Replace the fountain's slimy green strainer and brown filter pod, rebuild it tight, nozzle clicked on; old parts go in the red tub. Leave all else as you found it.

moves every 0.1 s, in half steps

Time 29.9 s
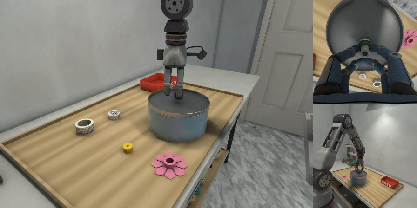C526 R512562389500600500501500400021t518482647i518519647m482506643r482494643e580438369

R504500482500376502500
R506500483500388500500
R509498487500406500500t500512495i500483494m500494497r500506497
R505500493500440500500t500505498i500493498m500497499r500503499
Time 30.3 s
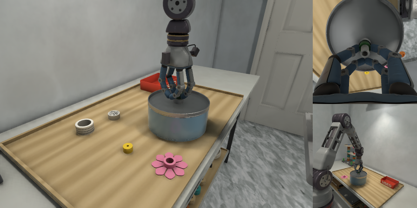C526 R512562386500600500565500424021t518482647i518519647m482506643r482494643e581437367

R504498498498470500500t500499500i500500501m500501500r500499500
Ri500501500
R500500500500498500500t500499500m500501500r500499500
Ri500500499m500501500r500499500
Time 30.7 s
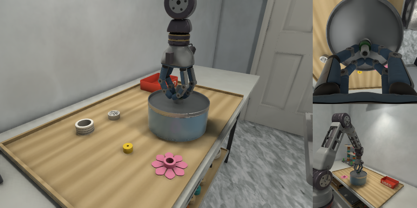C526 R513562385500600500579500439025t518480647i518521647m482507643r482492643e582437367

Rt500498500i500502499m500502500r500498500
Rt500494500i500506499m500508501r500492501
R500500500500502500500m500513502r500487502
R500500500500506500500t500497500i500503500m500513503r500487503
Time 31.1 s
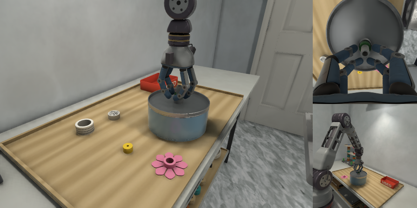C526 R513562385500600500579500439034t518475647i518526646m482514644r482486644e582437367

R498500502500520500500t500500499i500499500m500510502r500491502
R495500507500550500500t500501500r500495502
R493500511500578500500m500503501r500497501
R493500513500602500500
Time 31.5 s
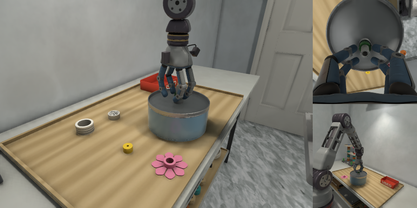C526 R512562387500600500557500418034t518475647i518525646m482523646r482477647e581437368

R496500516500614500500
R498500518500620500500
R502500518500620500500
R506500518502620500500
